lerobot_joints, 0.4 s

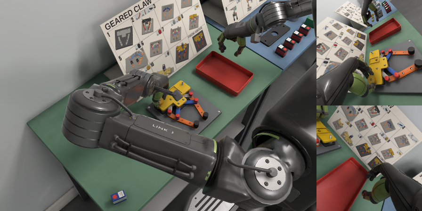R joints 91 77 -114 125 47 -43 52, 419 -284 76, -1 0 -100, 96 26 0, 36, tips 15 21 124, 23 72 126, 7 72 125, -10 40 66, -21 39 60. L joints 105 31 -133 105 95 -16 1, 449 57 66, -1 1 -100, -39 92 1, 19, tips 14 -27 124, 24 -61 125, 6 -60 124, -10 -43 56, -22 -42 51. Torso joints 380. Base. Camera 16 492 915, 40 -40 -82, -70 -71 0
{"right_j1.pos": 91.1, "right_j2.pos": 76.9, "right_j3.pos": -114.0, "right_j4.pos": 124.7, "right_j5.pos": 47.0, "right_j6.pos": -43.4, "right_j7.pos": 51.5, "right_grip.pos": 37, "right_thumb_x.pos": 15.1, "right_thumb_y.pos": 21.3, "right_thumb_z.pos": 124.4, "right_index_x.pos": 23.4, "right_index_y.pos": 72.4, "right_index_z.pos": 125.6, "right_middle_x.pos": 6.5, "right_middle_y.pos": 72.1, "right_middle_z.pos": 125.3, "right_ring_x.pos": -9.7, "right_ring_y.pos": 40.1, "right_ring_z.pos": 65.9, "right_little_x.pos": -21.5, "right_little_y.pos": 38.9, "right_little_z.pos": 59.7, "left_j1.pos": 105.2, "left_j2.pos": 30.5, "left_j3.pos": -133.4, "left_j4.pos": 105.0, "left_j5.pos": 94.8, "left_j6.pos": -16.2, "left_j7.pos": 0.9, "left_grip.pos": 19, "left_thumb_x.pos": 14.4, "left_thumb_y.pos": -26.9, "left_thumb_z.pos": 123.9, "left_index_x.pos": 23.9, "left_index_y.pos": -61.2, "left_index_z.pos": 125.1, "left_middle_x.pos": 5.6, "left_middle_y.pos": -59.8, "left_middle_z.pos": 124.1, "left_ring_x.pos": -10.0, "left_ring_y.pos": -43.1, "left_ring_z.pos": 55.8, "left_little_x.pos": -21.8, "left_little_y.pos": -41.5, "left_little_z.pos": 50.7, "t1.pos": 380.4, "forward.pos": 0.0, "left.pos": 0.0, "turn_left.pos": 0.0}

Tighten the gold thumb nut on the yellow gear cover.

{"right_j1.pos": 91.1, "right_j2.pos": 76.8, "right_j3.pos": -114.0, "right_j4.pos": 124.6, "right_j5.pos": 47.0, "right_j6.pos": -43.3, "right_j7.pos": 51.4, "right_grip.pos": 38, "right_thumb_x.pos": 15.2, "right_thumb_y.pos": 21.2, "right_thumb_z.pos": 124.4, "right_index_x.pos": 23.4, "right_index_y.pos": 72.4, "right_index_z.pos": 125.6, "right_middle_x.pos": 6.5, "right_middle_y.pos": 72.1, "right_middle_z.pos": 125.3, "right_ring_x.pos": -9.7, "right_ring_y.pos": 40.0, "right_ring_z.pos": 65.6, "right_little_x.pos": -21.3, "right_little_y.pos": 38.9, "right_little_z.pos": 59.7, "left_j1.pos": 88.8, "left_j2.pos": 34.6, "left_j3.pos": -110.1, "left_j4.pos": 93.9, "left_j5.pos": 116.7, "left_j6.pos": -41.4, "left_j7.pos": -49.0, "left_grip.pos": 4, "left_thumb_x.pos": 17.0, "left_thumb_y.pos": -46.1, "left_thumb_z.pos": 118.2, "left_index_x.pos": 21.9, "left_index_y.pos": -50.7, "left_index_z.pos": 121.6, "left_middle_x.pos": 5.6, "left_middle_y.pos": -53.8, "left_middle_z.pos": 121.9, "left_ring_x.pos": -10.4, "left_ring_y.pos": -42.7, "left_ring_z.pos": 55.8, "left_little_x.pos": -21.3, "left_little_y.pos": -41.3, "left_little_z.pos": 50.9, "t1.pos": 380.7, "forward.pos": -0.1, "left.pos": -0.2, "turn_left.pos": 0.0}
